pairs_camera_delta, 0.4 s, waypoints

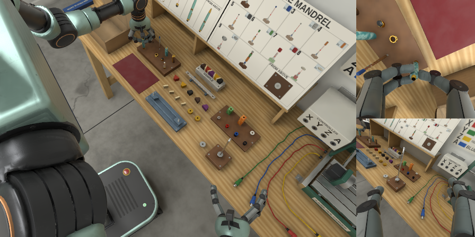R 178 222 716, 32 -61 72, 92 2 -40, 126, tips 0 -75 146, 12 74 147, -12 74 147. L -165 -362 1129, -1 40 91, -98 16 -9, 5, tips 0 12 130, 12 -10 131, -12 -10 131. Base. Camera 927, 4 -44 -90

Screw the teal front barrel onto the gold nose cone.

R: position x=-1 y=+0 z=-1 rotation rx=+0.0 ry=+0.1 rz=+0.0 | L: position x=+0 y=-2 z=-4 rotation rx=+0.0 ry=+0.0 rz=+0.1 grip=-5 thumb thumb_x=+0 thumb_y=-2 thumb_z=-2 index index_x=+0 index_y=+3 index_z=-2 middle middle_x=+0 middle_y=+3 middle_z=-2 | base forward=+0 left=+0 turn_left=+0.0
